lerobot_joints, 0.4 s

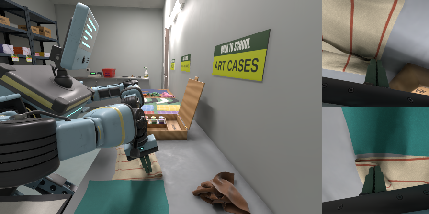R joints 140 49 -105 118 85 -72 -29, 519 -197 27, 25 10 -96, -95 -14 -27, 2. L joints 134 17 -97 109 82 -86 101, 485 24 25, 25 4 -97, -15 99 1, 2. Torso joints 277. Base. Camera 524 -751 398, 7 97 -23, 100 -6 2
{"right_j1.pos": 139.6, "right_j2.pos": 49.4, "right_j3.pos": -104.8, "right_j4.pos": 117.8, "right_j5.pos": 84.8, "right_j6.pos": -71.6, "right_j7.pos": -29.2, "right_grip.pos": 2, "left_j1.pos": 134.1, "left_j2.pos": 17.1, "left_j3.pos": -97.2, "left_j4.pos": 109.1, "left_j5.pos": 82.3, "left_j6.pos": -85.9, "left_j7.pos": 100.8, "left_grip.pos": 2, "t1.pos": 276.7, "forward.pos": 0.0, "left.pos": 0.0, "turn_left.pos": 0.0}

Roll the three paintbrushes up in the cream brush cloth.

{"right_j1.pos": 139.2, "right_j2.pos": 49.4, "right_j3.pos": -105.1, "right_j4.pos": 118.0, "right_j5.pos": 83.8, "right_j6.pos": -71.2, "right_j7.pos": -28.7, "right_grip.pos": 0, "left_j1.pos": 133.8, "left_j2.pos": 17.2, "left_j3.pos": -97.6, "left_j4.pos": 109.5, "left_j5.pos": 81.3, "left_j6.pos": -85.6, "left_j7.pos": 101.3, "left_grip.pos": 0, "t1.pos": 276.7, "forward.pos": 0.1, "left.pos": 0.1, "turn_left.pos": 0.0}
